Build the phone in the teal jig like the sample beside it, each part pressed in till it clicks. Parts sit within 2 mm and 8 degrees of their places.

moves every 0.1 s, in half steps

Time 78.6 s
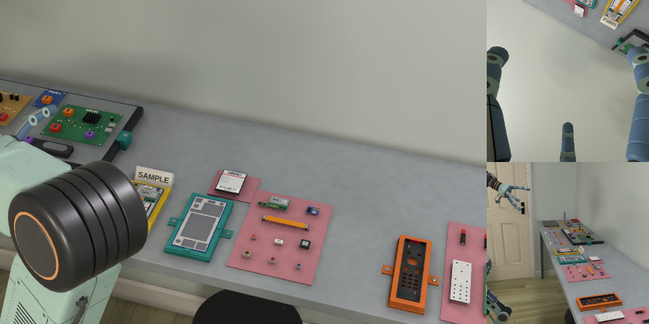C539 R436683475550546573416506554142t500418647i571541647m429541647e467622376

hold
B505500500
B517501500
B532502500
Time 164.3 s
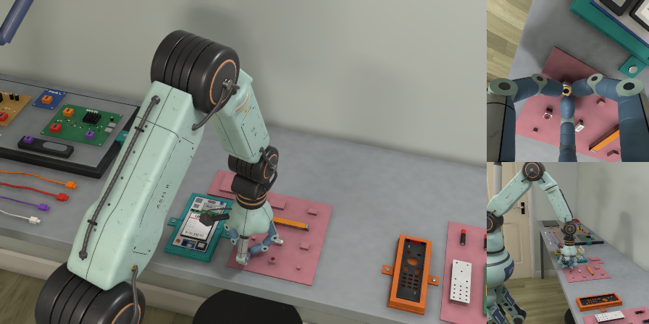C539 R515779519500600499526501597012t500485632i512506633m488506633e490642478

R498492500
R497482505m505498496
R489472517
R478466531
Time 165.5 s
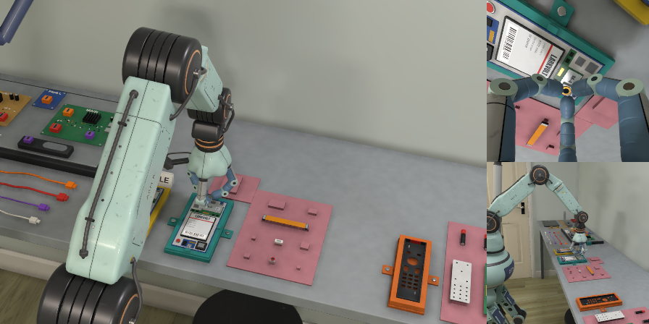C539 R492771552500600498526502597012t500485632i512506633m488506633e477647489

R469516544
R478516531
R488514519
R495510507
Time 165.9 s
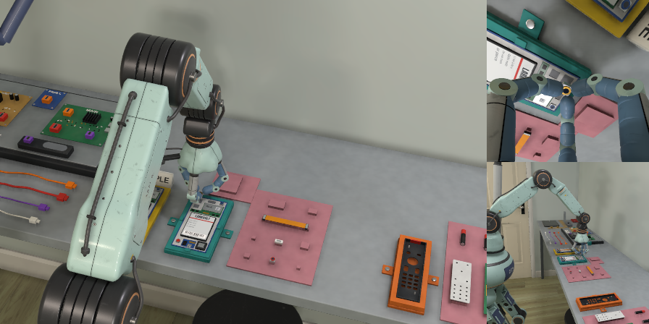C539 R488774558500600499526501597012t500485632i512506633m488506632e475652494

R498506502
hold
R500500500502500500500
hold
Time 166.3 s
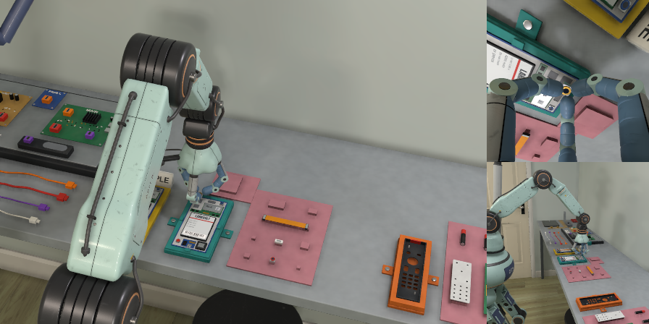C539 R488774558500600499526500597012t500485632i512506633m488506632e475652494

hold
R500508500
R500514500
R500516500
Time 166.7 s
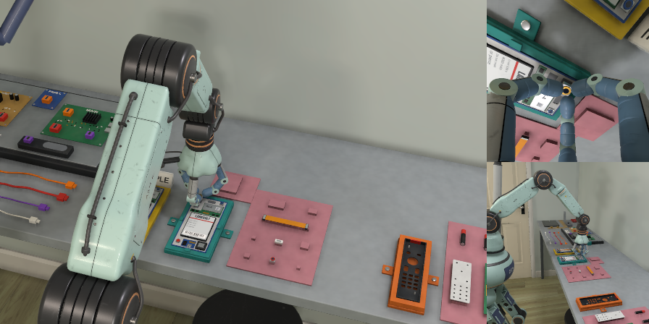C539 R488776558500600500526500597012t500485632i512506633m488506632e475653495

R500512500m505499497
R500508500
R500506500
R500508500
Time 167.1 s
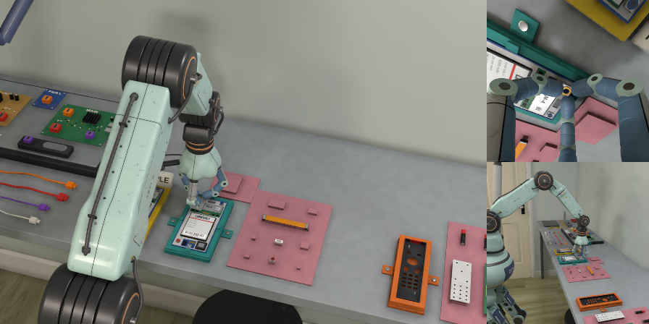C539 R488778558500600500526500597012t500485632i512507633m488506632e475654496

R500512500
R502516500t500504498i493495495m506498497
R502520500t500505497m507498496
R500520500498500500500
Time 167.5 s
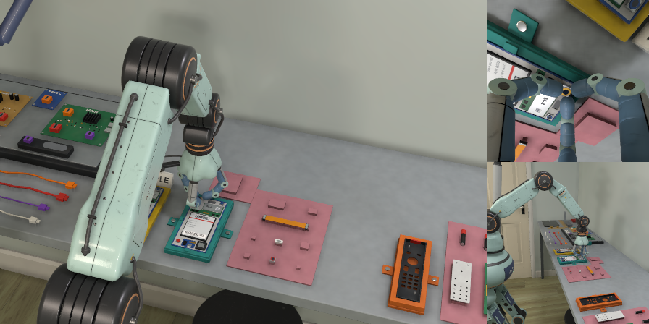C539 R488778558500600500526500597012t500485632i512506631m488506631e476655496

R500518500i492496496m508496496
hold
hold
R502506500t500503499i496498498m504498498
R500498500t500501500i499500500m501500500
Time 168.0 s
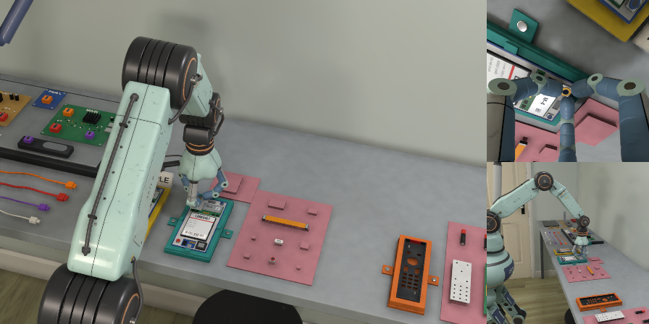C539 R488778558500600499526501597012t500485632i512506631m488506631e476655496

R500498500t500498500i502501500m498501500
R502496500t500495500i504502500m496502500
R502490498t500490500i509505500m491505500
R505482495i508505501m492505501
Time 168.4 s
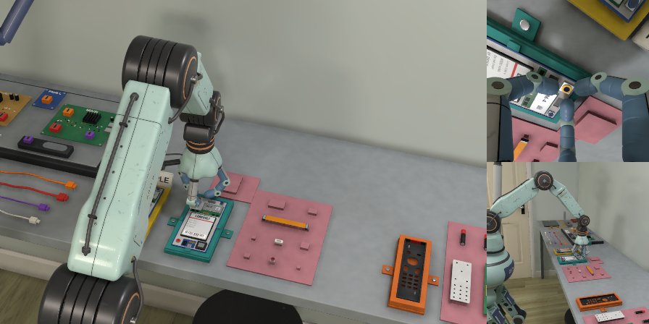C539 R488777558500600499526501597024t500478632i517509631m483509631e476654495

R515476482
R530472469t500499501
R546472451t500500501m498501501
R556478438
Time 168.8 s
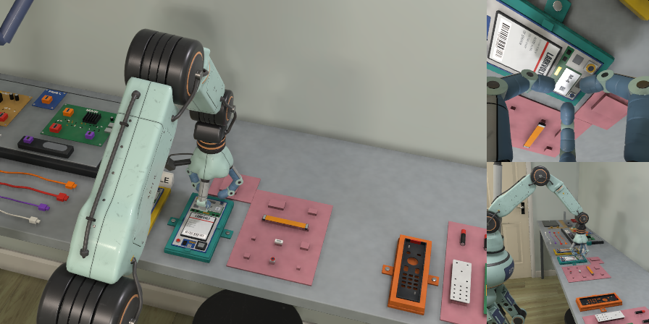C539 R495771550500600499526501597033t500475633i521512632m479512632e478648490

R562486431m499501500
R564492430
R566496430
R564500430i501501500
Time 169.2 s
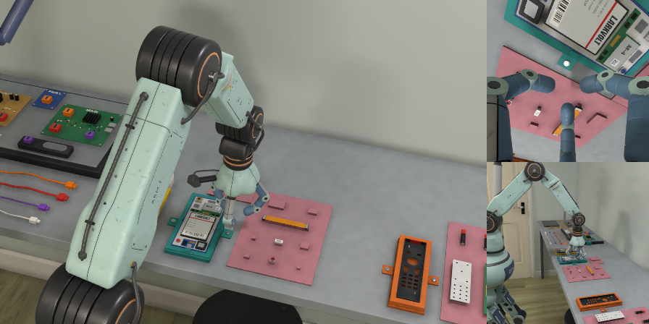C539 R510769534500600500526500597033t500475633i521512632m478512632e484642481

R564502430
R563506433
R558508440
R550512448
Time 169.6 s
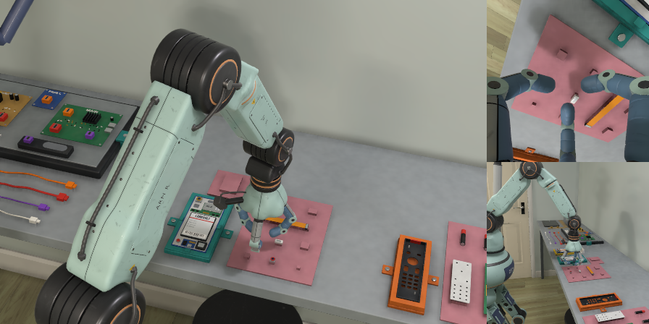C539 R523771521500600500526500597034t500475633i522512632m478512632e490640475

R538512459
R526512470
R517512484
R508510492
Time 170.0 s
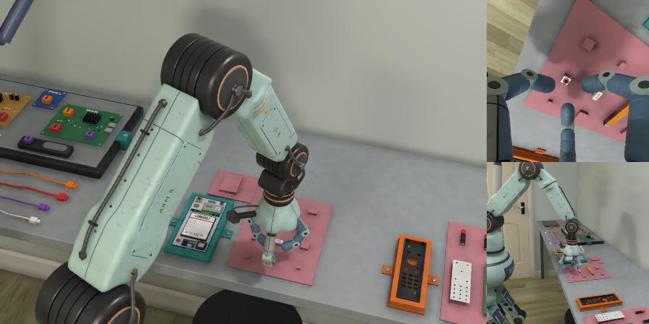C539 R528773515500600499526501597034t500475633i522513632m478512632e494641473

hold
hold
hold
R500508500t500505500i496498501m504498501
R500518500
